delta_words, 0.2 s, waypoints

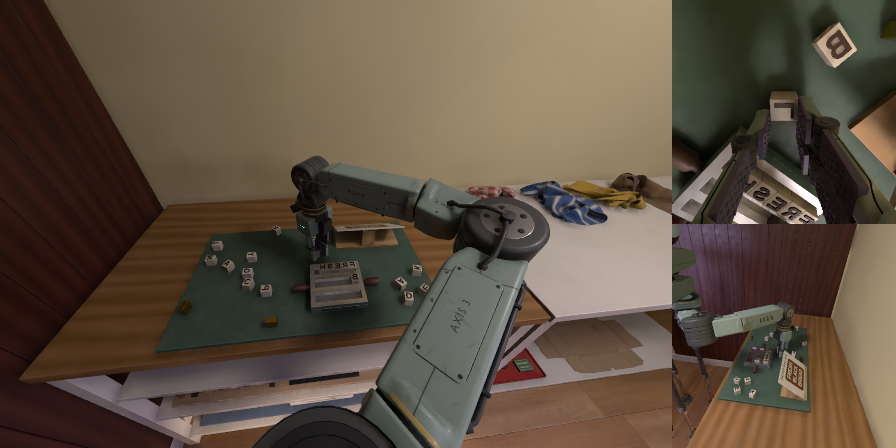R -55 470 465, 0 100 0, 65 0 76, 23. Base. Camera 514, 0 62 79, 100 0 0

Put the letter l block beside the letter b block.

R right 4 up 40 near 5 cw 6 close 23 B499500500
